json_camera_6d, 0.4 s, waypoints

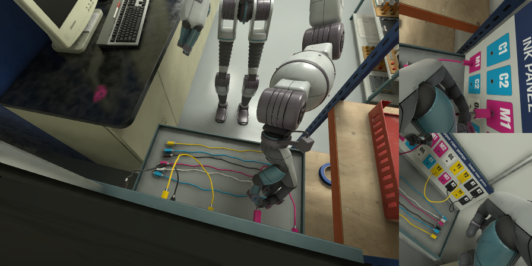R -32 -263 598, -24 44 86, -25 83 -50, 17, tips 24 32 133, 26 84 135, 8 54 92. L 147 183 504, -56 81 19, -76 -41 -50, 0, tips 27 -46 134, 28 -63 136, 9 -56 79. Base. Camera 1539, -7 -46 -88
{"right": {"position": [-0.032, -0.263, 0.598], "rotation": [0.937, 0.336, 0.093, -0.249, 0.832, -0.497], "gripper": 0.017, "thumb": [0.024, 0.032, 0.133], "index": [0.026, 0.084, 0.135], "middle": [0.008, 0.054, 0.092]}, "left": {"position": [0.147, 0.183, 0.504], "rotation": [0.326, 0.423, -0.846, -0.763, -0.410, -0.499], "gripper": 0.000, "thumb": [0.027, -0.046, 0.134], "index": [0.028, -0.063, 0.136], "middle": [0.009, -0.056, 0.079]}, "base": [0.000, 0.000, 0.000]}

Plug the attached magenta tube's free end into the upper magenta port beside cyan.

{"right": {"position": [-0.032, -0.263, 0.598], "rotation": [0.937, 0.336, 0.092, -0.249, 0.832, -0.497], "gripper": 0.017, "thumb": [0.024, 0.032, 0.133], "index": [0.026, 0.084, 0.135], "middle": [0.008, 0.054, 0.093]}, "left": {"position": [0.145, 0.190, 0.501], "rotation": [0.325, 0.423, -0.845, -0.764, -0.409, -0.499], "gripper": 0.000, "thumb": [0.029, -0.072, 0.117], "index": [0.034, -0.038, 0.116], "middle": [0.009, -0.056, 0.079]}, "base": [0.000, 0.000, 0.000]}
